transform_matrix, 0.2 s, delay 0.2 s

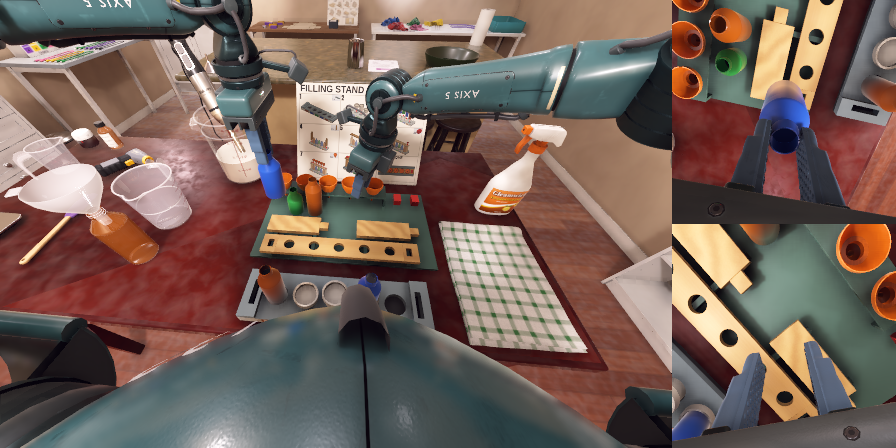R 516 -16 169, 7 14 -99, 89 -45 0, 34. L 478 178 273, 1 -1 -100, -100 0 -1, 22. Base. Head 5 50. Camera 106 7 514, 64 6 -76, 9 -100 0
right matrix: 0.447 0.891 0.073 0.516 0.881 -0.453 0.136 -0.016 0.154 0.003 -0.988 0.169; gripper: 0.034
left matrix: 0.002 -1.000 0.005 0.478 -1.000 -0.002 -0.014 0.178 0.014 -0.005 -1.000 0.273; gripper: 0.022
base: 0.000 0.000 0.000
head: 0.087 0.868

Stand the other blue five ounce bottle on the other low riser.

right matrix: 0.544 0.833 0.104 0.566 0.816 -0.554 0.164 0.078 0.194 -0.004 -0.981 0.166
left matrix: 0.001 -1.000 -0.002 0.381 -1.000 -0.001 -0.014 0.178 0.014 0.002 -1.000 0.266; gripper: 0.019
